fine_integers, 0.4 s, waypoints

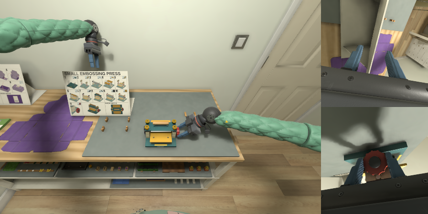R 560 -112 54, 0 71 -71, -100 0 0, 49. L 888 417 304, -50 0 -87, -87 1 50, 50. Base. Camera 146 0 674, 71 0 -71, 0 -100 0
55965,-11191,5415,-17550,17609,7295,4856,88779,41669,30390,19209,-19331,-5153,5032,0,0,0

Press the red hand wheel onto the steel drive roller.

55974,-10641,5419,-17525,17587,7326,3623,88774,41671,30396,19205,-19331,-5140,5032,3,-9,4
